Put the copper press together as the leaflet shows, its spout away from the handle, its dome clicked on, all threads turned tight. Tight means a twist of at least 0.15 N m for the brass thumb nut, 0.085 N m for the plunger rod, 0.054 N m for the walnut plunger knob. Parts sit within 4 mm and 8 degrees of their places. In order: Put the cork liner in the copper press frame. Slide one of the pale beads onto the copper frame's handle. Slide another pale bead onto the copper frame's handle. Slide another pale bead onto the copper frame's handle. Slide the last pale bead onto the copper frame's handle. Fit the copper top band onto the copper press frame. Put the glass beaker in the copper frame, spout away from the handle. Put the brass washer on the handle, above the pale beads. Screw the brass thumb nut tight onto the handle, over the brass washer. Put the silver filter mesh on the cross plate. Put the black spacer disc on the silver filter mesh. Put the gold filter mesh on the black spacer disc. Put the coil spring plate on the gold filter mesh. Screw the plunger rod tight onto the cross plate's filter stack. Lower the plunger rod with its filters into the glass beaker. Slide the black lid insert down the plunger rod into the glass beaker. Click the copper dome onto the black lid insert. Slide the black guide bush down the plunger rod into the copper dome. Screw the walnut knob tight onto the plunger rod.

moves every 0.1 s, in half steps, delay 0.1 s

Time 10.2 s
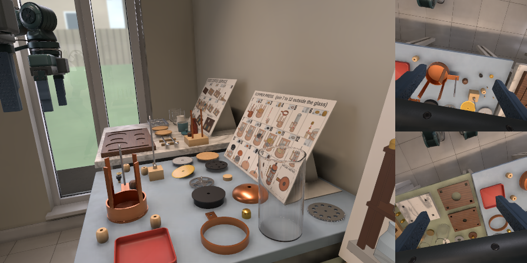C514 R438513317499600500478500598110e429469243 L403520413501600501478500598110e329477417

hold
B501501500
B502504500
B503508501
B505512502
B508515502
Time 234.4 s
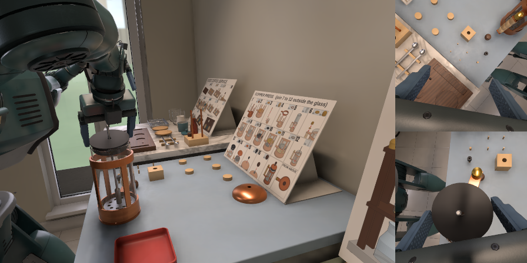C514 R438543402472585545584499554095e465488303 L424518492531591472432500426098e345508521

hold
hold
R500502503
R498486504e497484506
R498472504
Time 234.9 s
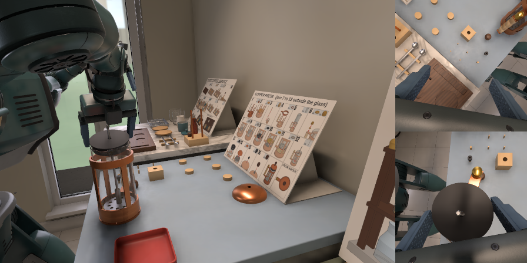C514 R438541402472586543584500554095e465487304 L424518493531591472432500426098e345508521

R499462501
R500462500
R501462499
R500462500
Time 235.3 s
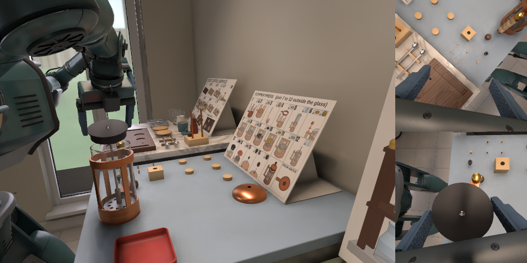C514 R438533402472586544584500554095e464484304 L424518492531591472432500426098e345508521

R500464500
R500468500
R500470497
R508482488
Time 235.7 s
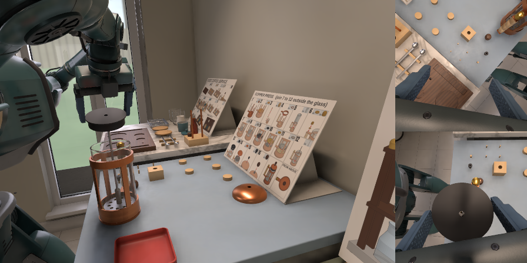C514 R438526402472586543584500554095e463482303 L424518492531591472432500426098e345508521

R515494475
R523500466
R526500463e482512462
R524500461
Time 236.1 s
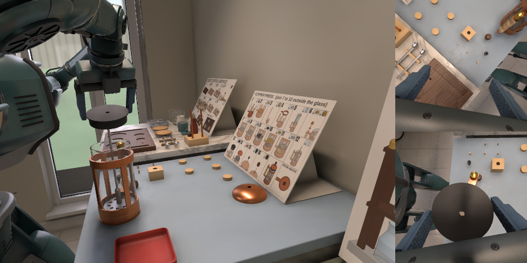C514 R442525395472585544584500554095e460485296 L424518492531591472432500426098e345508521

R523500463
R521502467
R517502474
R509500486
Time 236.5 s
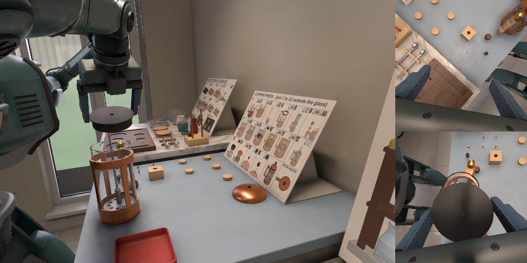C514 R447526388472585544584500554095e456488290 L424518492531591472432500426098e345508521

hold
hold
R489502518
R479504536
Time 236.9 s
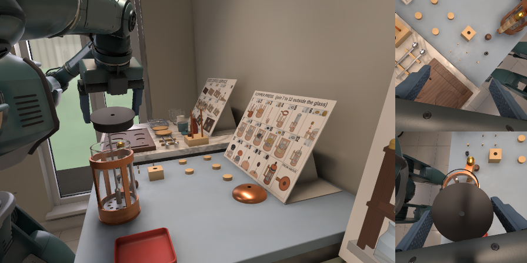C514 R446526390472586544584500554095e457488290 L424518492531591472432500426098e345508521

R473506544
R473506544
R476506539e515478537
R480504535
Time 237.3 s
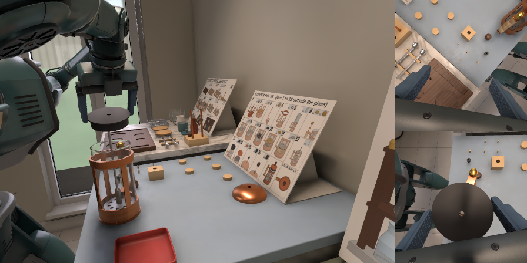C514 R441527398472586543584500554095e462484299 L424518492531591472432500426098e345508521

R486502526
R491502517
R495506507
R499512501
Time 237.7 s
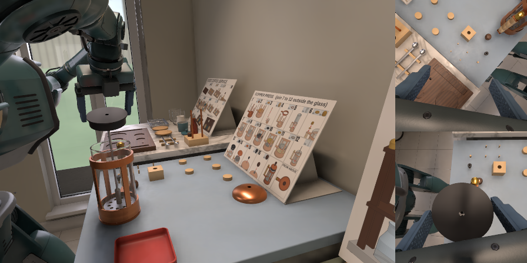C514 R438528402472586544584500554095e463482304 L424518492531591472432500426098e345508521

R500524500
R500534500
R500538500
R500540497
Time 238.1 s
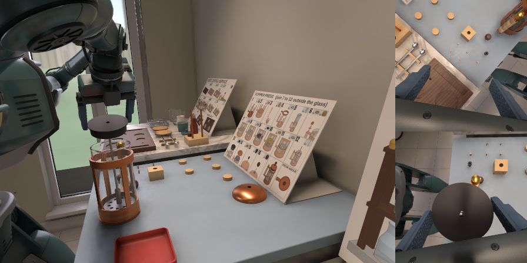C514 R438536402472586544584500554095e464484304 L424518492531591472432500426098e345508521

R501542499
R500540500
R500532500e503506503
R500524500
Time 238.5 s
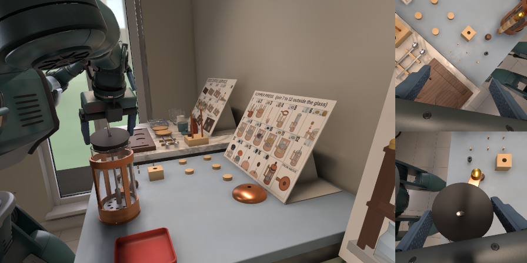C514 R438542402472585544584501554096e465487304 L424518492531591472432500426098e345508521

hold
R501516501
hold
hold
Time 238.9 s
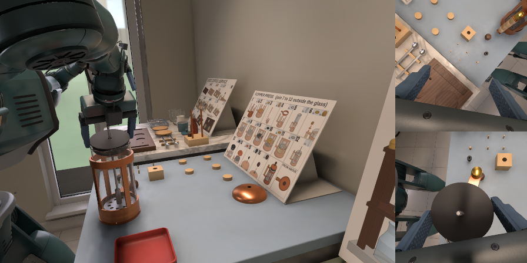C514 R438543402473585544584499554095e465488304 L424518492531591472432500426098e345508521

R501498501
R501482501
R500468503
R501462501
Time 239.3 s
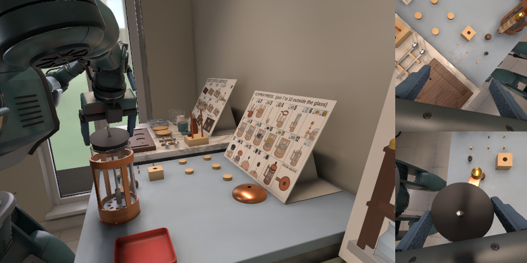C514 R438539402472586544584500554095e465486304 L424518493531591472432500426098e345508521

R499462499
R500462500
R500464500
R500464500
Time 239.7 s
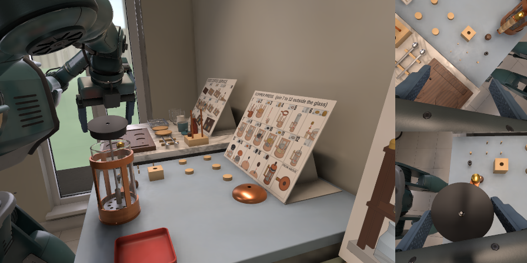C514 R438532402472586544584500554095e464484303 L424518492531591472432500426098e345508521

R500466500
R500470497
R508482488e491494487
R515494475
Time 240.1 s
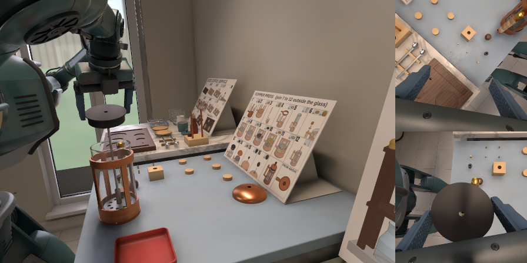C514 R440525400472586544584500554095e462482302 L424518493531591472432500426098e345508521

R521500467
R523502463
R523502463
R521500464
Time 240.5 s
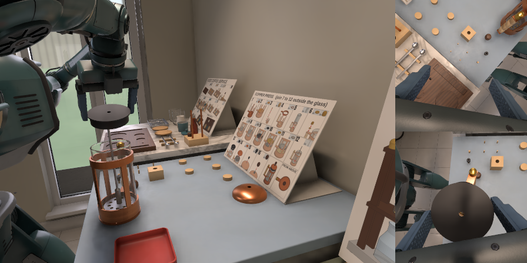C514 R444526393472585544584500554095e459486294 L424518492531591472432500426098e345508521

R521500467
R518500472
R511500485
hold
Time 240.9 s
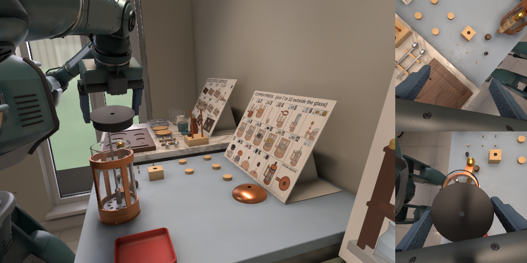C514 R447525388472585544584500554095e456489289 L424518492531591472432500426098e345508521

hold
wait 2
R488504519
R477506537e517478533
R473508544
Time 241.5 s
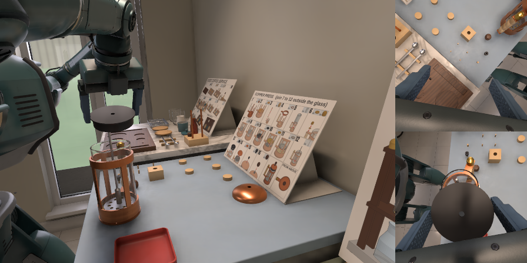C514 R445526392472586543584500554095e458487293 L424518492531591472432500426098e345508521

R474508543
R476508539
R480506535
R485504525
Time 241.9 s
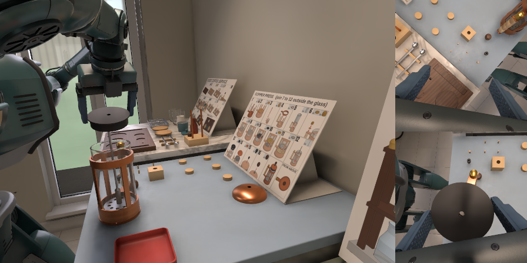C514 R440528399472586543584500554095e463483301 L424518492531591472432500426098e345508521

R489502515
R494506508
R500512503
R500522500
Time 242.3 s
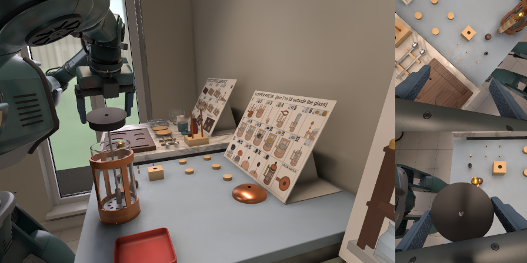C514 R438529402472586544584500554095e464483304 L424518492531591472432500426098e345508521

R501530499
R501536499
R500540500e504510502
R500542500e503508503
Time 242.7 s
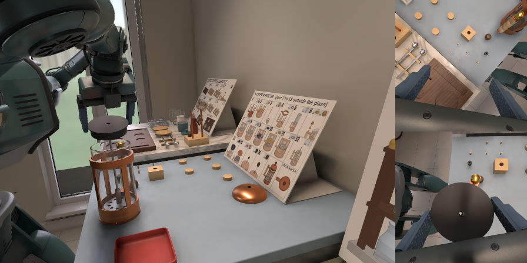C514 R439536402472586544584500554095e465486304 L424518492531591472432500426098e345508521

R500540500
R500530500
R500520500
R504516502
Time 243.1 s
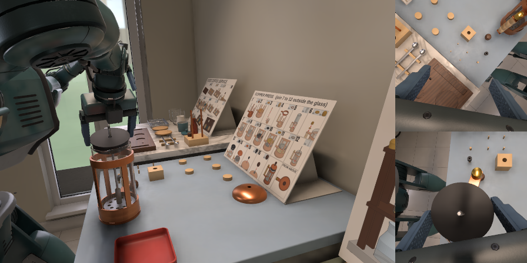C514 R438543402471585544584501554095e466488304 L424518492531591472432500426098e345508521

hold
hold
hold
R501498501
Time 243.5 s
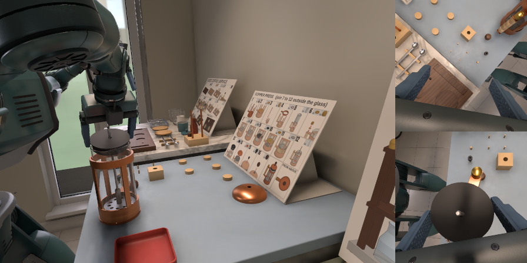C514 R438543402472585544584500554096e466488304 L424518492531591472432500426098e345508521

R501482501
R503468503
R501460501
R499462499
